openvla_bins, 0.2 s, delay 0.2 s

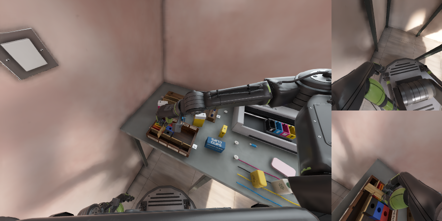R -8 67 543, -3 62 78, -88 -38 27, 0, tips 16 41 123, 24 53 125, 6 53 125, -10 43 56, -22 41 51. L -190 526 585, 56 78 29, 11 28 -95, 96, tips 15 12 123, 21 -106 124, 4 -106 125, -13 -107 122, -28 -104 102. Base. Head -2 48. Camera 1343, 0 -67 -74

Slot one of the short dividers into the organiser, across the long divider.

128 128 129 128 128 128 0 128 128 128 128 128 128 128 128 128 128 128 128 128 128 128 128 128 128 128 128 128 255 128 128 128 128 128 128 128 128 128 128 128 128 128 128 128 128 128 128 128 128
